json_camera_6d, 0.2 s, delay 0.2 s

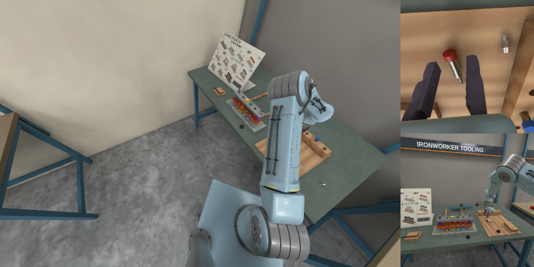R 518 -13 774, -7 45 89, 79 -52 33, 33. Camera 700, 0 -54 -84
{"arm": {"position": [0.518, -0.013, 0.774], "rotation": [-0.608, -0.726, 0.322, 0.791, -0.516, 0.329], "gripper": 0.033}}

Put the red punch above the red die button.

{"arm": {"position": [0.514, -0.010, 0.775], "rotation": [-0.613, -0.646, 0.454, 0.790, -0.518, 0.328], "gripper": 0.033}}
